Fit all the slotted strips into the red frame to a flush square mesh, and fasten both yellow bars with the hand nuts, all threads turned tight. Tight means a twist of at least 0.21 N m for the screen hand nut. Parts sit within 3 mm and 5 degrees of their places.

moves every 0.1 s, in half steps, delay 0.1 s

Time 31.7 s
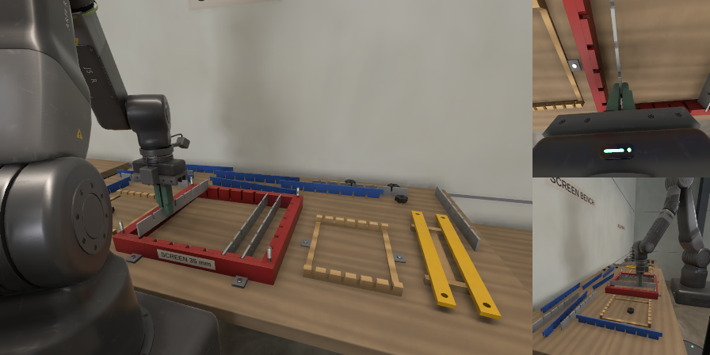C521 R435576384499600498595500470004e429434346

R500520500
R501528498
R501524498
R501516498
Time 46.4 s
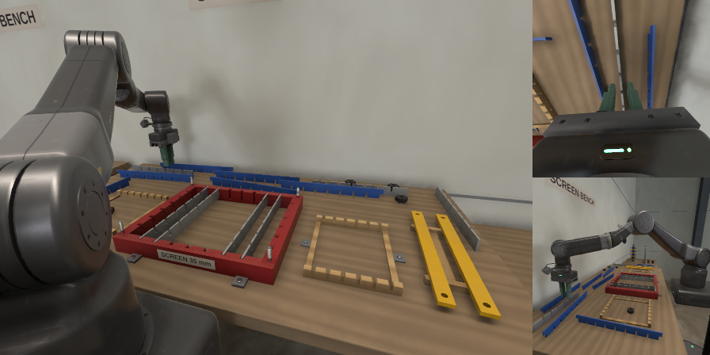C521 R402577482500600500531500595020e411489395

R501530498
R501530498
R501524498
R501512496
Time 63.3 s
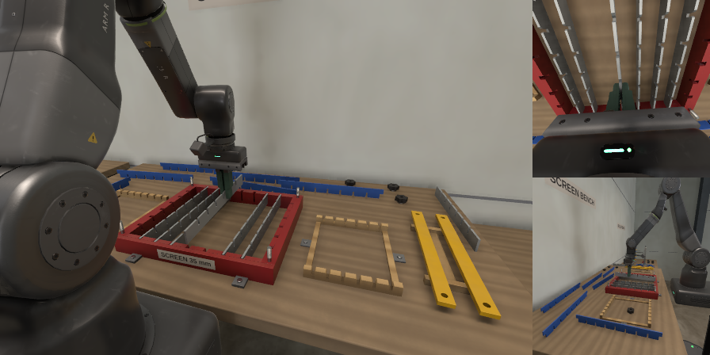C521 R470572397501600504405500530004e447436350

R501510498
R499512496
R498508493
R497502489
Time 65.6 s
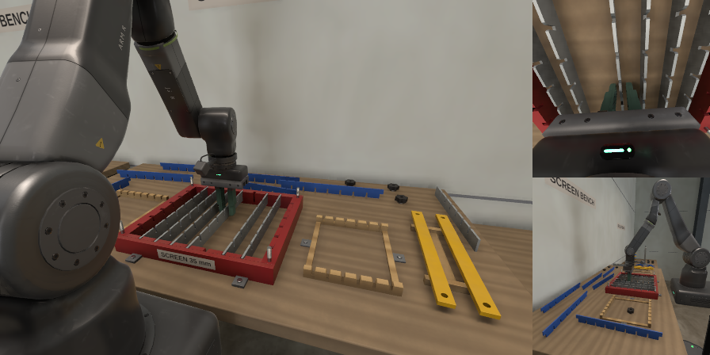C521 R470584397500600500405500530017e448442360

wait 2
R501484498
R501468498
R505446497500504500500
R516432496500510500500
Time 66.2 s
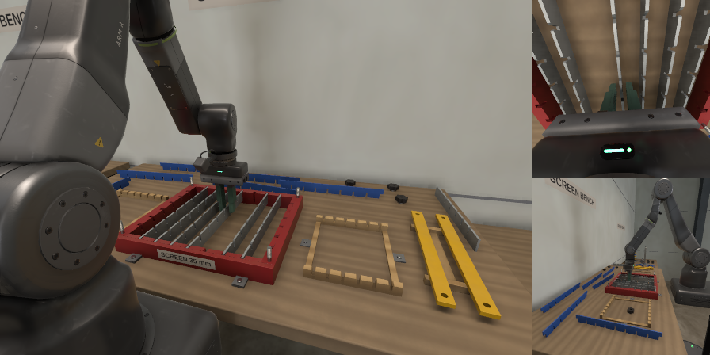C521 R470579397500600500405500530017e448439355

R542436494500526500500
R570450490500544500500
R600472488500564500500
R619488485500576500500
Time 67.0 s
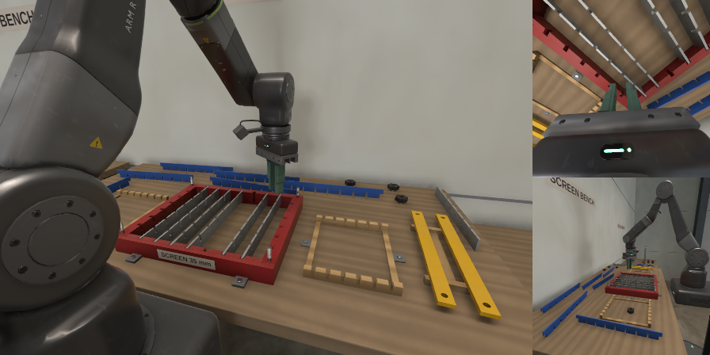C521 R509566392499600500462500592017e469439348

R635500482499586498500
R634500484499586498500
R632500483501586498500
R632500483501584498500
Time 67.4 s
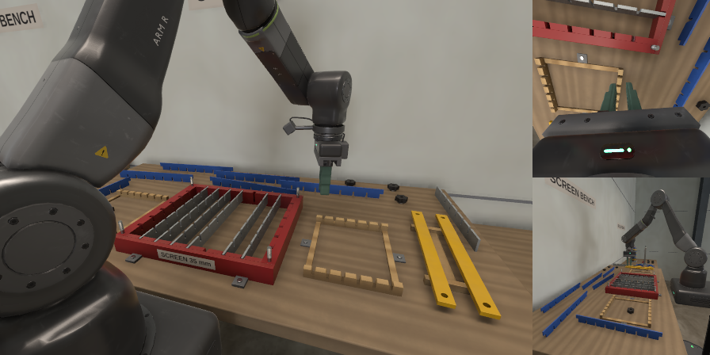C521 R538566389500600500525500597017e485446349

R632498483500584500500
R632498485498586499500
R630500483499586498500
R630500483501586498500
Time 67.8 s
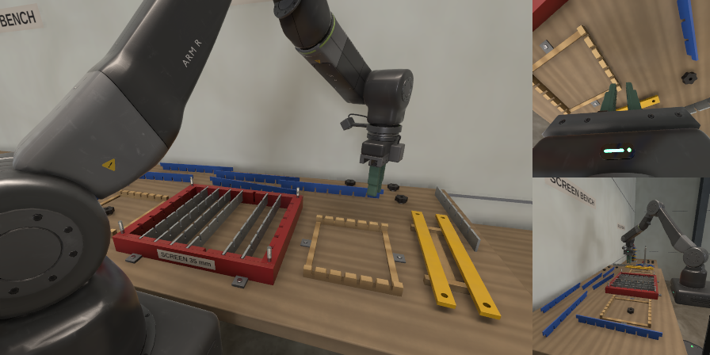C521 R567566385499600500577501563017e501457349

R630498483501586498500
R630498484501584498500
R621506486501578498500
R608514486500570500500
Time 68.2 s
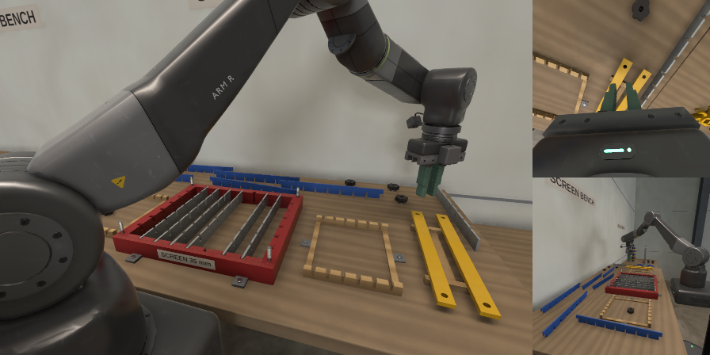C521 R595566382500600500600500505017e518475349

R580526490500554500500
R552536495501534498500
R524536497501516498500
R506528500501506498500
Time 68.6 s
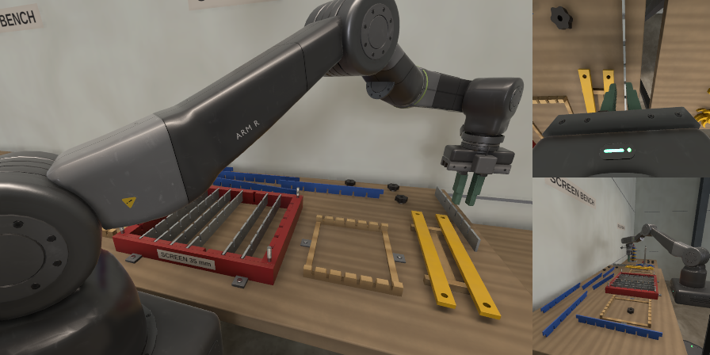C521 R611573380499600500596501471017e527492350

R498514499
hold
hold
hold
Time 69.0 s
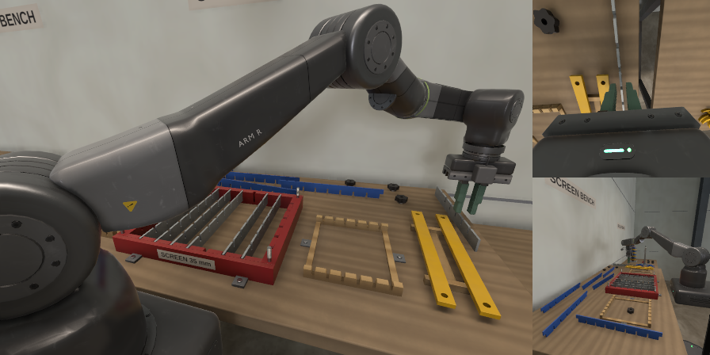C521 R612576380500600500595500470017e527492350

hold
hold
R496496501
hold
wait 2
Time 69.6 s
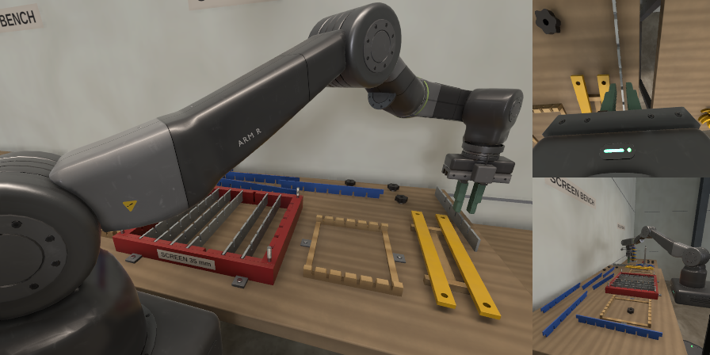C521 R611576380500600500595500470017e527492350

R500504506
R502512513
R500524513
R499532504
R498530499
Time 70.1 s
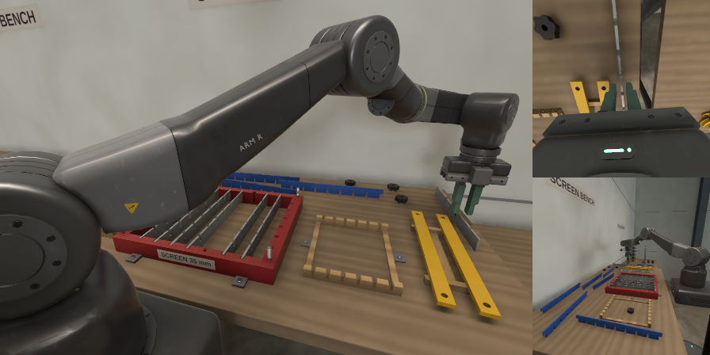C521 R612580382500600500595500470017e528497352

R499524498
hold
R496502499
hold
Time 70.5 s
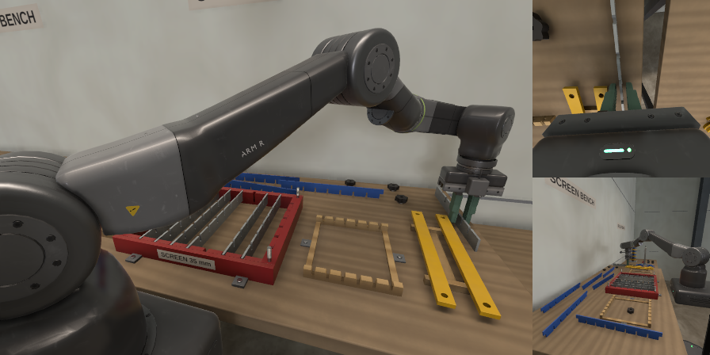C521 R612585382500600500595500470017e529498352

R496498499500500500483
hold
hold
hold
hold
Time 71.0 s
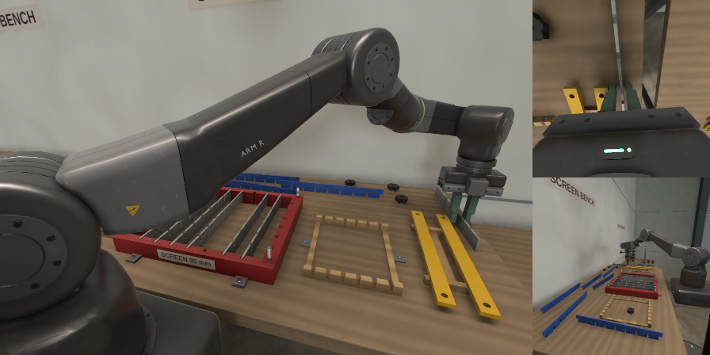C521 R612585382499600500595500470007e529498352

hold
hold
hold
R498482499
R498464499
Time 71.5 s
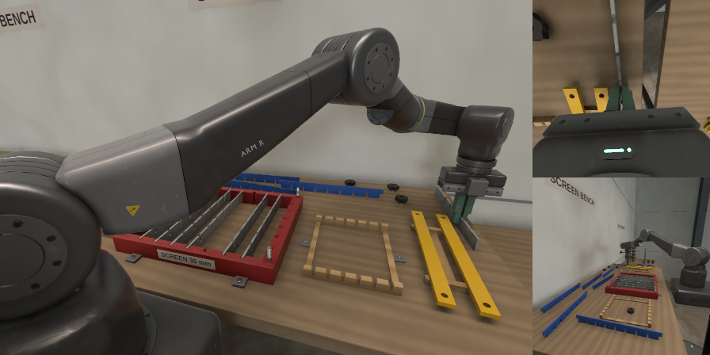C521 R612584382499600500595501470004e529498352

R498434499501500498500
R492414498
R471410498
R447424497
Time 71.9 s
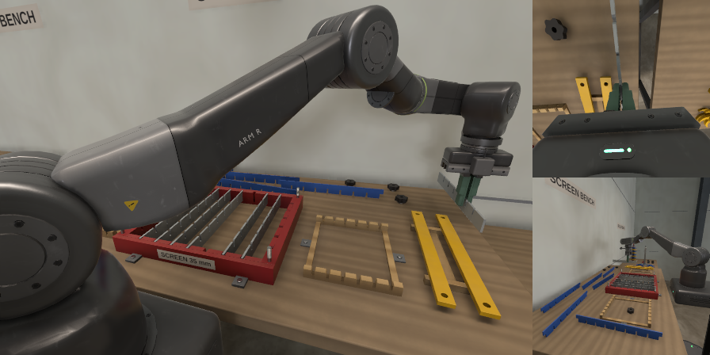C521 R610569382500600500595500470004e525488350

R412450495
R385474493500500500500
R367488492
R361492490499500502500
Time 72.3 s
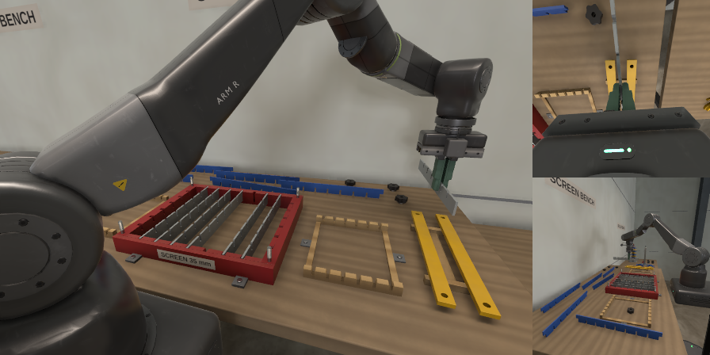C521 R588562381500600500595499470004e510464348

R357496489498500501500
R357498489
R357498491
R359496489499500502500
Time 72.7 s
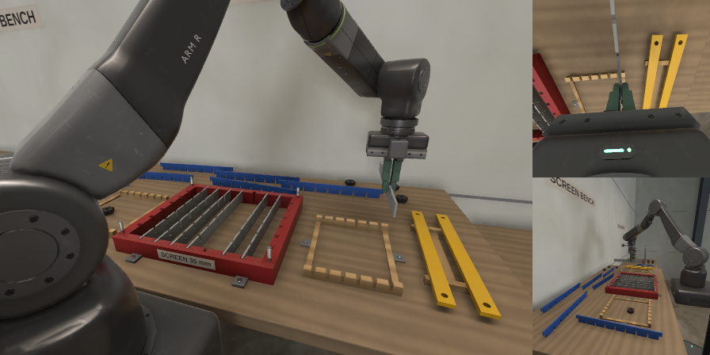C521 R557562379500600498595499470004e492448345

R359496489
R359496491499500502500
R359498491
R359498491498500501500
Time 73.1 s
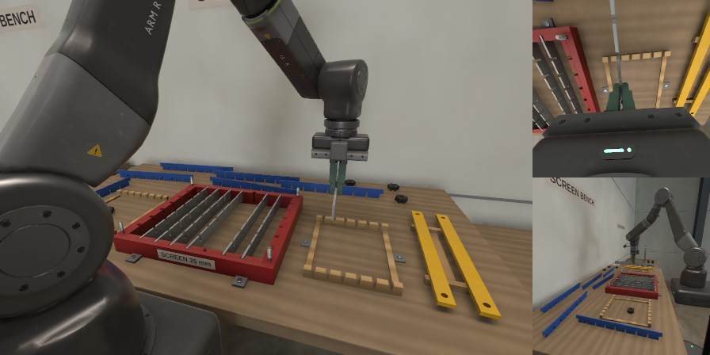C521 R527562378500600498595500470004e474437341

R359496491
R359496491
R359498489
R363498490499500502500
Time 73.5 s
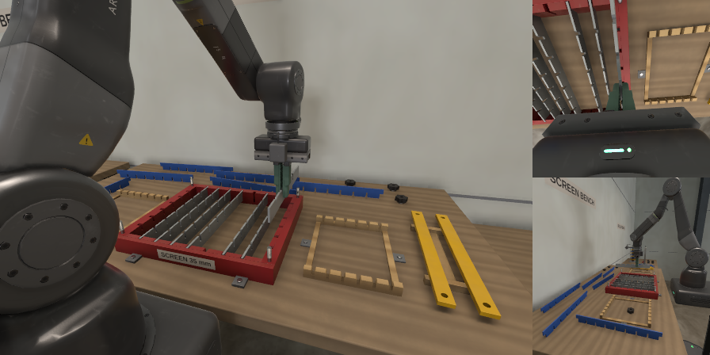C521 R497562376500600496595499469004e458431336

R375504492
R393516493
R428530497
R458536500
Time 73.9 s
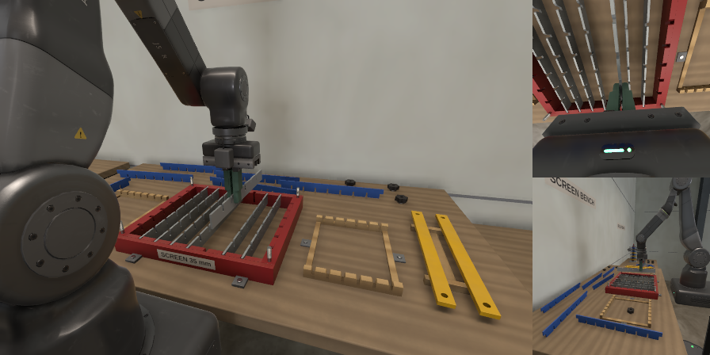C521 R475565374500600496595499470004e448429334

R483534501499500502500
R496524501
R500512500
hold
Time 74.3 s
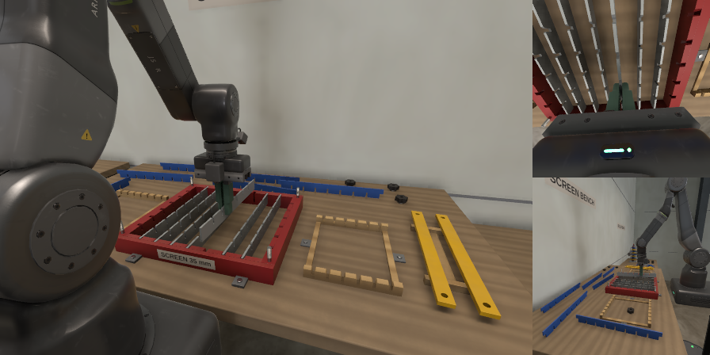C521 R473571375499600495595500470004e449431340

hold
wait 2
R502498499
R502500499
hold
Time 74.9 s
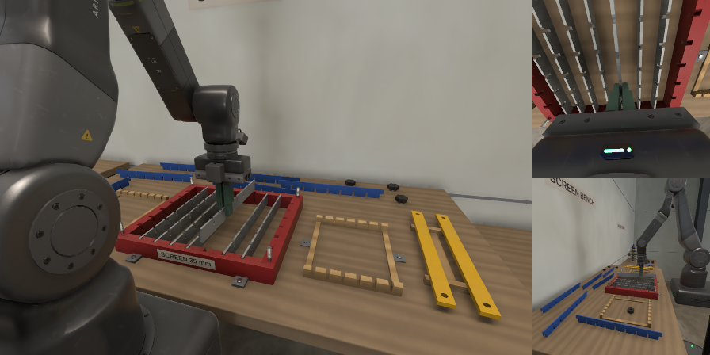C521 R473571375499600495595500470004e449432341

hold
hold
R501500498
R501506498
R500510500
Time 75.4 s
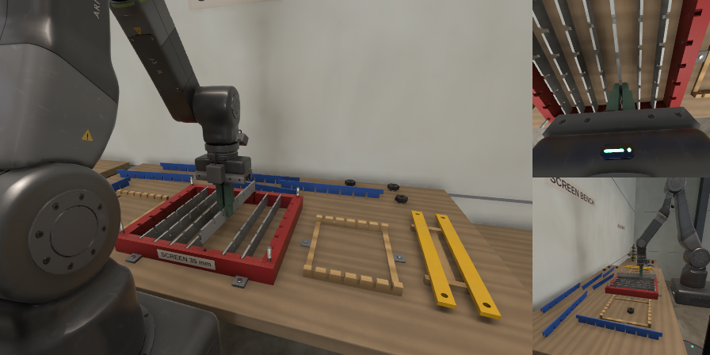C521 R473572374499600495595500470004e449432341

R500512500
R501508504
R502504507
R500504506504500499500
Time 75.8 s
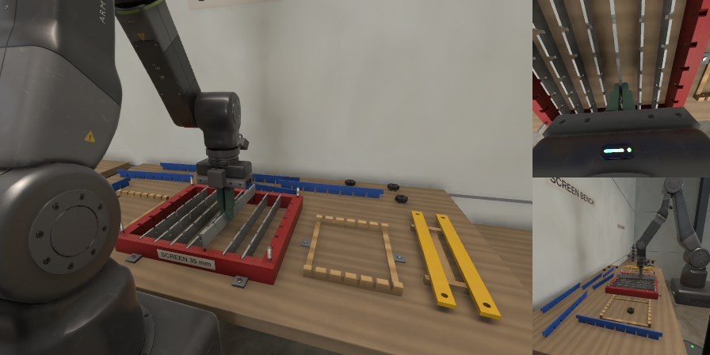C521 R473575375499600495595500470004e450433344

R501506502507500498500
R501508502507500498500
R500510500507500498500
R500518500
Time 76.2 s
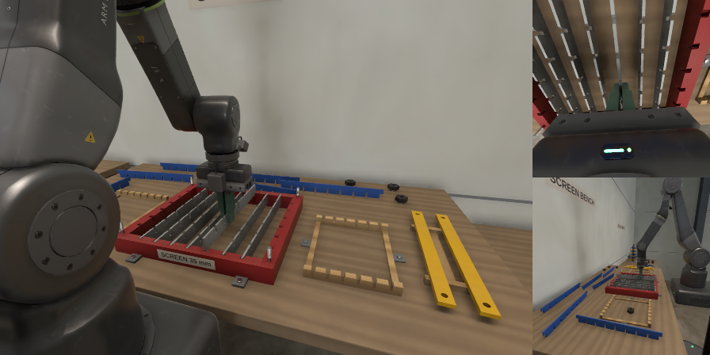C521 R473577375500600499595500470004e450434345

R499526498
R499526498
R501518498
R501510498
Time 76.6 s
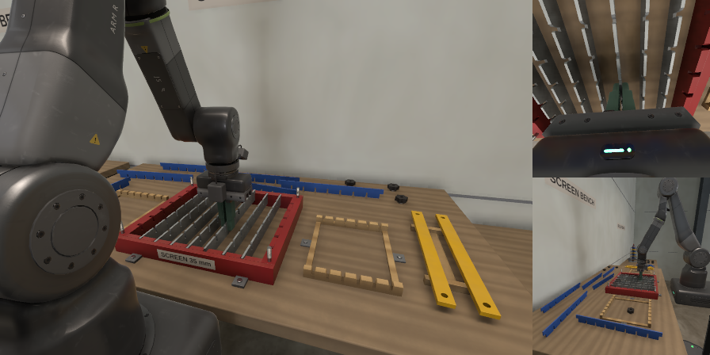C521 R473582375500600499595500470004e451437351

R500504500
R498502499
hold
hold
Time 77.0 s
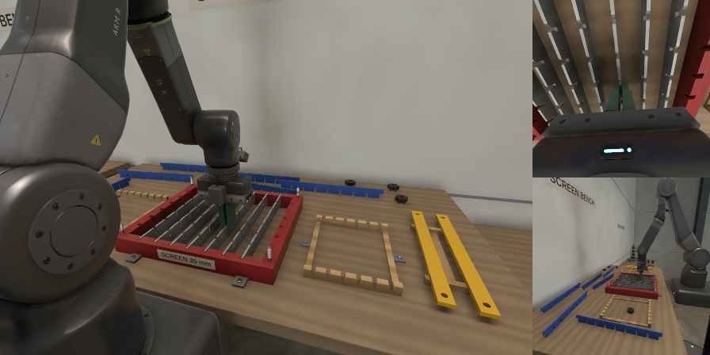C521 R473583375500600499595500470004e451437352

R498502499502500501516
hold
hold
hold
hold
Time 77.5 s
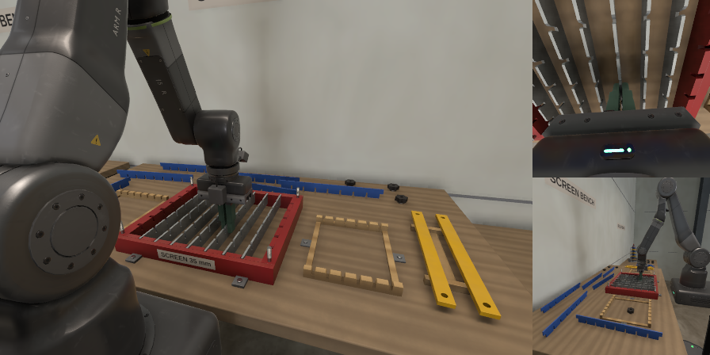C521 R473583375500600500595500470018e451437352

R501500498500500500500
hold
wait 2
R499484498
R500466500500498500500
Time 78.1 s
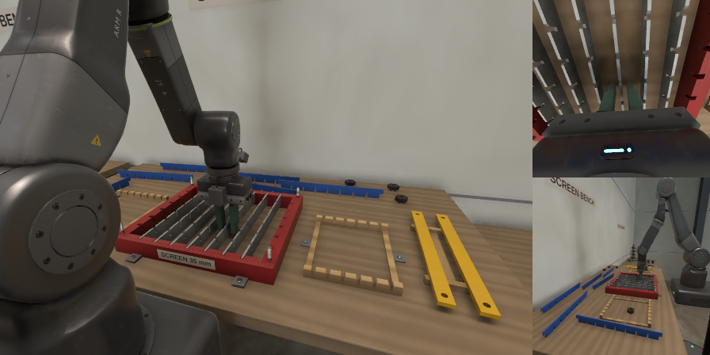C521 R473582375500600500595500470020e451437351

R502442507500494500500
R509428519500486500500
R519436547500466500500
R531454578500444500500
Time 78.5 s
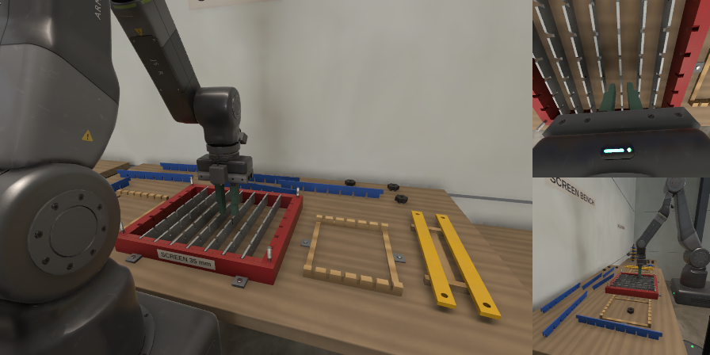C521 R475569380500600500598500482020e449431340

R543478607500424500500
R550494626500412500500
R552500632500408500500
R552500632500406500500
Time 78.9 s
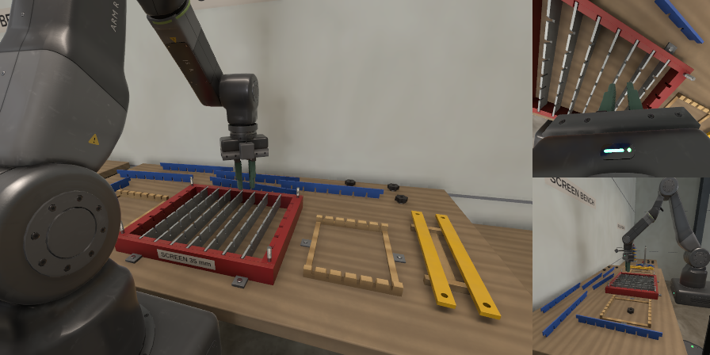C521 R486566406500600499591501542020e455438353

R550504626502410499500
R545512614502416499500
R534526587502436501500
R524540559502456501500
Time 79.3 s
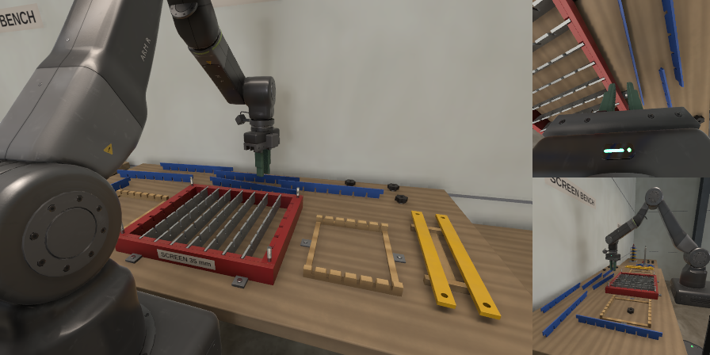C521 R495569430500600499551501586020e460451369

R512540529502478499500
R502532507502492499500
R499516498
hold
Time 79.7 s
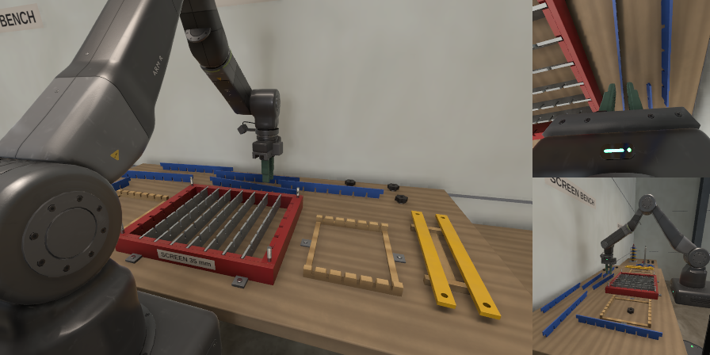C521 R497576434500600500542500591020e462456374

hold
hold
R496508501
R493518504
R493528502
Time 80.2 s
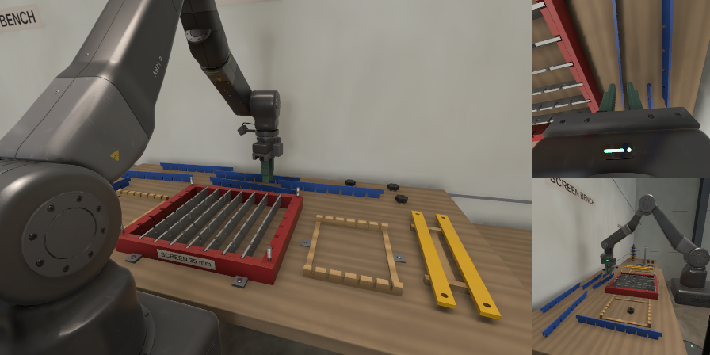C521 R497577434500600500542500591020e462457375

R498532499
R499528498
R501520498
R499510498
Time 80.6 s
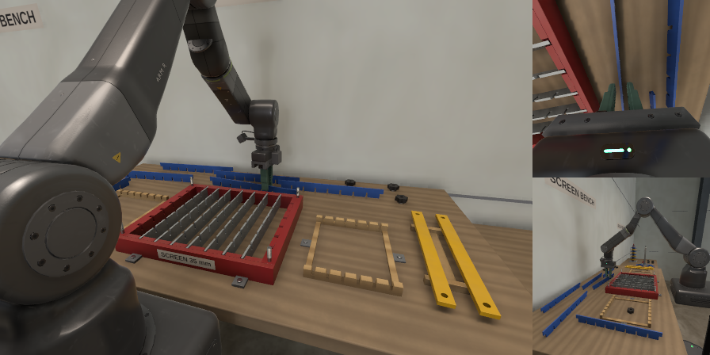C521 R496584435500600500542500591020e463460378

hold
hold
R501498498500500500480
hold
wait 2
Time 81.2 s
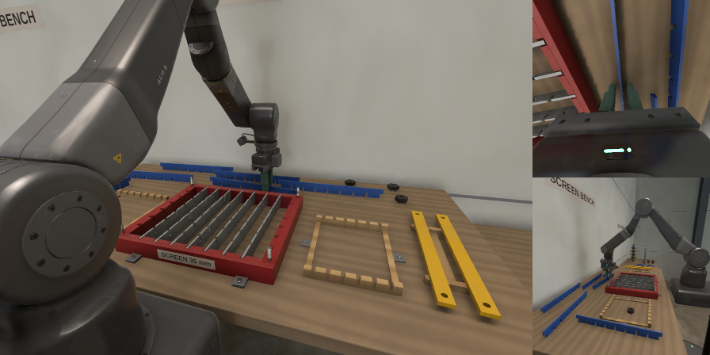C521 R496585435500600500542500591020e463460378

hold
hold
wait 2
R498486499
R498468499
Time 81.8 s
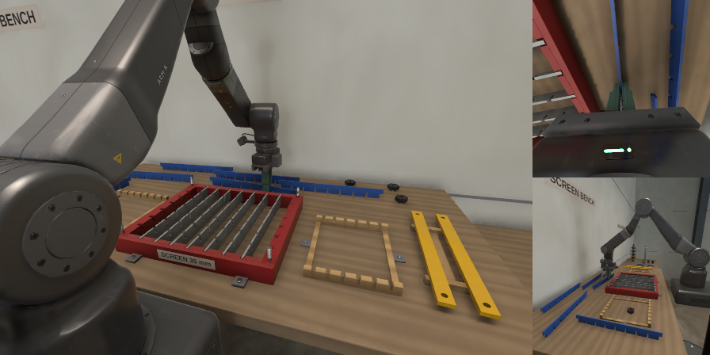C521 R496585435500600500542500591004e463460378

R499440498
R500420494
R496414480500498500500
R489424459498496499500
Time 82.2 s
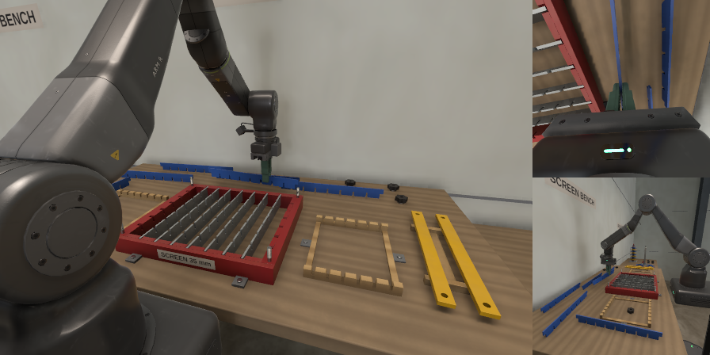C521 R496572434500600500542500591004e460452370

R482446428499492498500
R477470403499488498500
R474494398499486498500
R477514410499488498500
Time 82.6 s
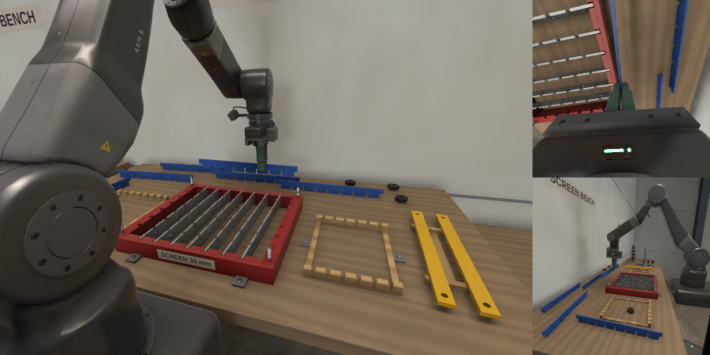C521 R492562418503600499535500594004e456441357

R485530439499492498500
R491536466
R494532484
R498522493
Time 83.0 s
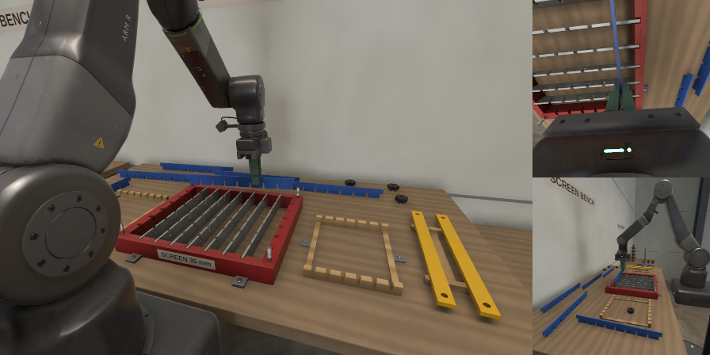C521 R489569406505600498531500595004e455440356

R499508498
hold
hold
R498500499501498502500
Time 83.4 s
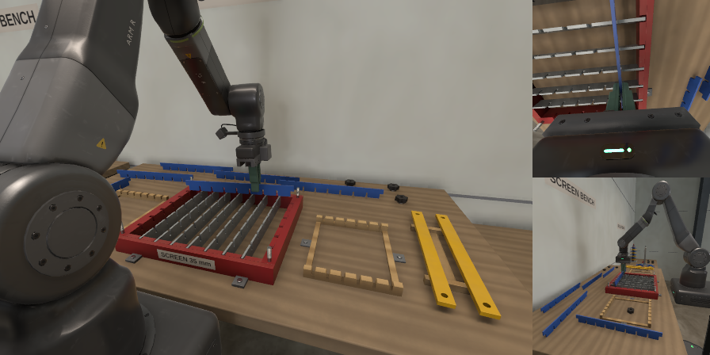C521 R489571406505600498531500595004e456441357

R501506498
R501514498
R499520498
R499522498
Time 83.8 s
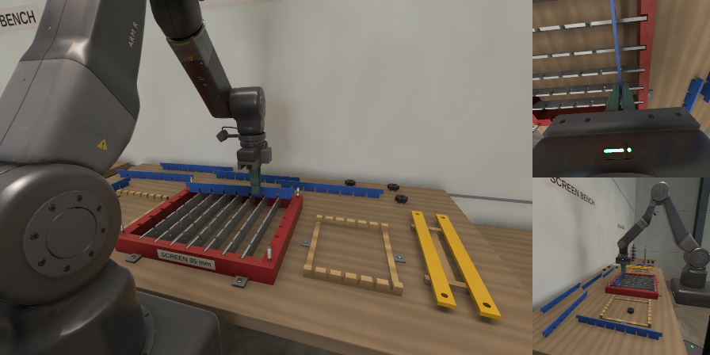C521 R489575406504600499530500595004e457442359

R499520498
R496512501
R489504501
R492504500501500502500
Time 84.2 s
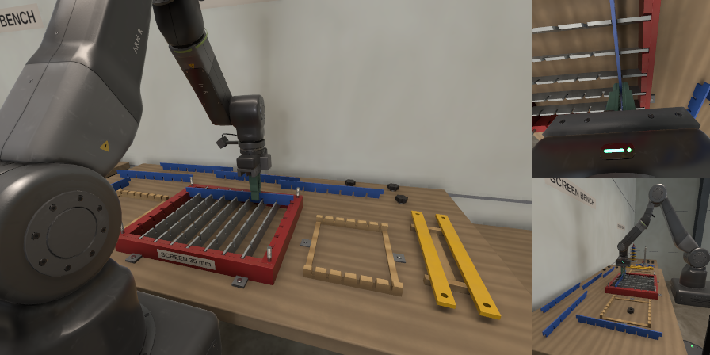C521 R488578406504600499530500595004e457444361

R494510500503500505500
R498512501502500507500
R498510499501500504500
R499512498
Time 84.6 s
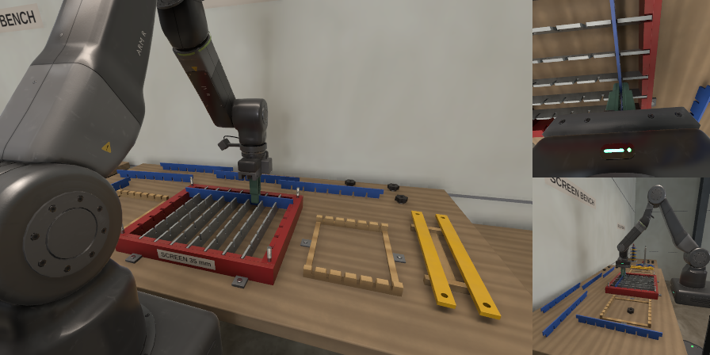C521 R488580406500600500530500595004e458445363

R501514498
R501510498
R499504498
R499502498
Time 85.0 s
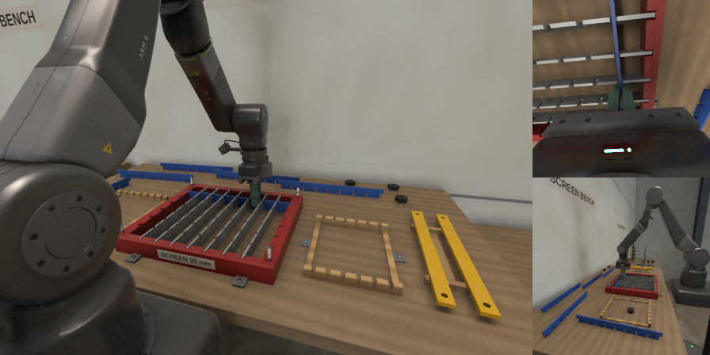C521 R488583406500600500530500595004e459447364

hold
hold
R498504499500500500516
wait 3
R501502498
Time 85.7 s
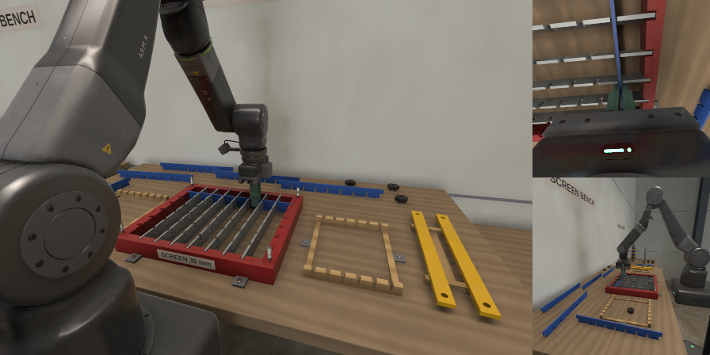C521 R488583406500600500530500595019e459447365

hold
hold
hold
hold
